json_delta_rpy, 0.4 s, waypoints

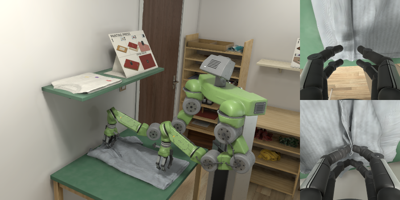R 539 -510 858, 6 -13 -99, 89 45 0, 0, tips 18 -4 148, 18 11 148, -18 4 147, -18 -5 147. L 287 -97 886, 0 0 -100, -82 -57 0, 31, tips 18 23 146, 18 -23 146, -18 -23 146, -18 24 146. Base. Camera 930 1318 1854, -33 -89 -33, -94 33 5

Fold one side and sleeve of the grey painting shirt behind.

{"right": {"position": {"x": -23.4, "y": -11.1, "z": -10.4}, "rotation": {"roll": 0.1, "pitch": 0.0, "yaw": -1.9}, "thumb": {"thumb_x": 0.1, "thumb_y": 34.5, "thumb_z": -24.7}, "index": {"index_x": 0.0, "index_y": -47.8, "index_z": -35.6}, "middle": {"middle_x": 0.0, "middle_y": -42.6, "middle_z": -34.7}, "ring": {"ring_x": 0.0, "ring_y": 42.5, "ring_z": -34.6}}, "left": {"thumb": {"thumb_x": 0.0, "thumb_y": -0.6, "thumb_z": -0.1}, "index": {"index_x": 0.0, "index_y": 0.1, "index_z": 0.1}, "middle": {"middle_x": 0.0, "middle_y": 0.2, "middle_z": -0.3}, "ring": {"ring_x": 0.0, "ring_y": 0.6, "ring_z": 0.2}}, "base": {"forward": -0.1, "left": 0.0, "turn_left": 0.0}}
